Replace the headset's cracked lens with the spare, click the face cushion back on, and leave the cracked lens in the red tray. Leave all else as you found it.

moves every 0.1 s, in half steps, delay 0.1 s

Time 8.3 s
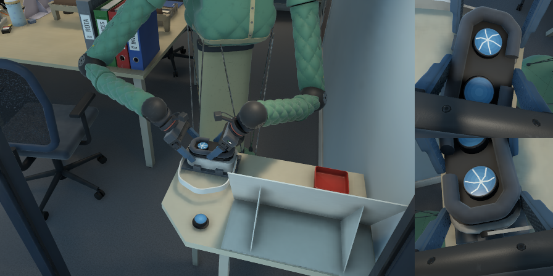C539 R491701488568572483475500403096e374668595 L504695484442580515526500597083e613692566

L501470503
L502468501
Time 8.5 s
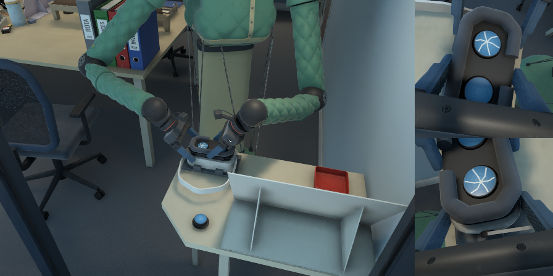C539 R491701488568572483475500403096e374668595 L504693484442580515526500597083e613692566

L502470501
L501480503
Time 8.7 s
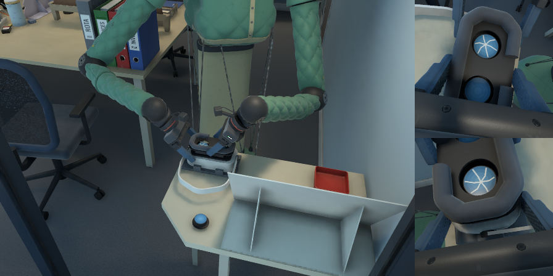C539 R491701488568571483475500403096e374668595 L504690484442580515525500597083e612692565

hold
hold
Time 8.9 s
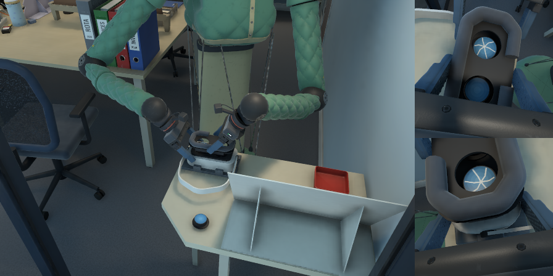C539 R491701488568571483475500403096e374668595 L504688484442580515526500597083e612691564

hold
R502500501 L514492498
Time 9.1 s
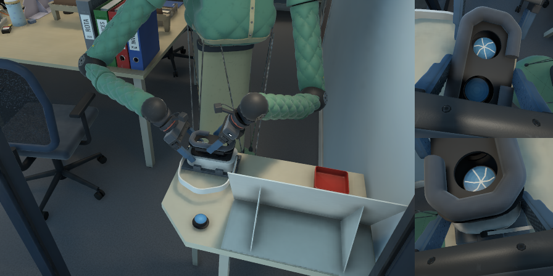C539 R491701488568571483475500403096e374668595 L504688484442580515526500597083e612691564

R502498501 L530488495
L551486488500494500500
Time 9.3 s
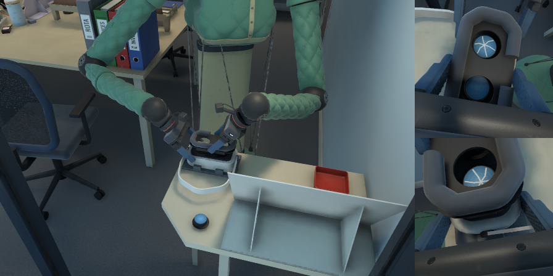C539 R491701488568571483475500403096e374668595 L506687483442580515526500597083e613691564

L567486483500486500500
L581490479500478500500
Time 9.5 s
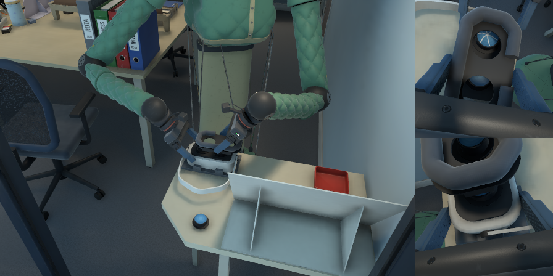C539 R491701488568571483475500403096e374668595 L512686481442580513522500598083e616691564

L582494477500472500500
L584498476500468500500
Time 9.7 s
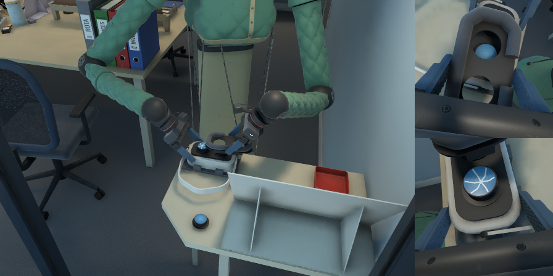C539 R491701488568571483475500403096e374668595 L520686479441580508513500599083e621691567

L588498474500466500500
L584498474499466502500e537500533
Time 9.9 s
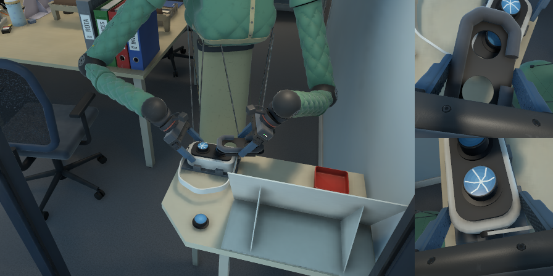C539 R491701488568571483475500403096e374668595 L530685476440580501501500600083e625691571

L585498474498466499500
L587506475498466499500
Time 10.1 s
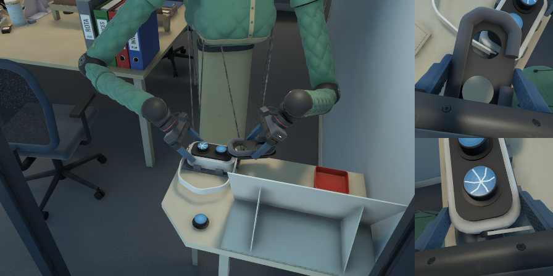C539 R491701488568571483475500403096e374668595 L539685472440580493488500599083e630692575

L582518477500468500500
L560540484500476500500
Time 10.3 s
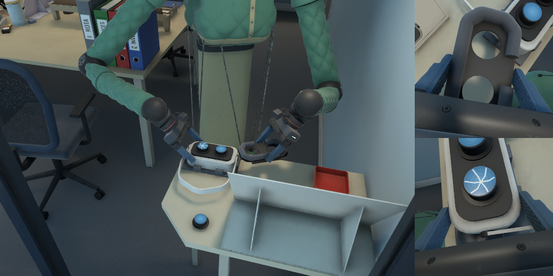C539 R491701488568571483475500403096e374668595 L548687469442580485475500597083e633692580

L537562490498486499500
L518574496
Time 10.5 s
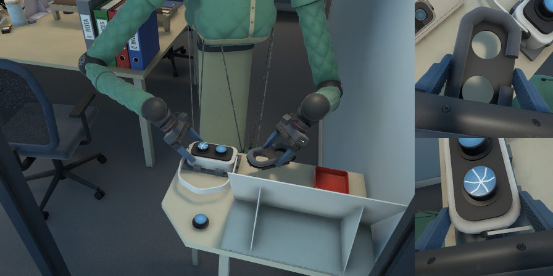C539 R491701488568571483475500403096e374668595 L554692468443580481468500595083e635693584

L506572501500498500500
L501556503
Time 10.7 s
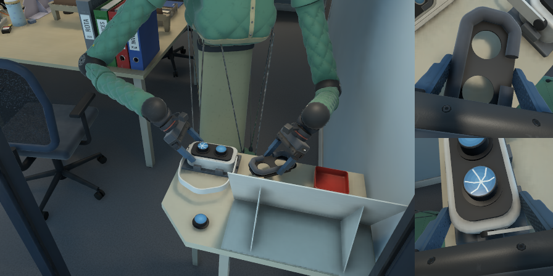C539 R491701488568571483475500403096e374668595 L555700467443580479466500594083e635694588

L501538503
L502526501
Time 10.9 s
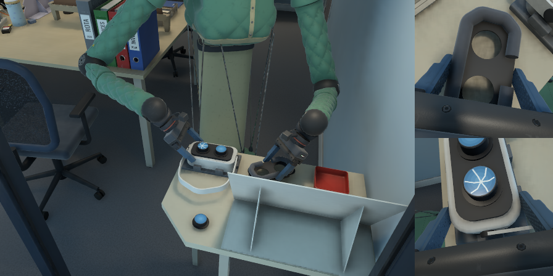C539 R491701488568572483475500403096e374668595 L555706467443580480466500594083e634695590

L501520503
L501510503
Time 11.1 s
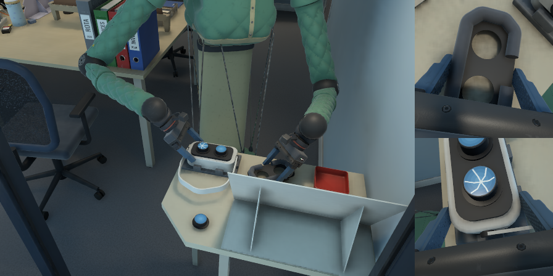C539 R491701488568572483475500403096e374668595 L555709467443580480466500594083e634695591

R501498503499500502514 L501502503500500500513
hold
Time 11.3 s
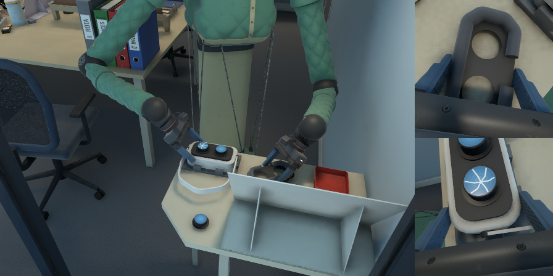C539 R491701488568572483475500403096e374668595 L555710467443580480466500594083e634696592

hold
hold
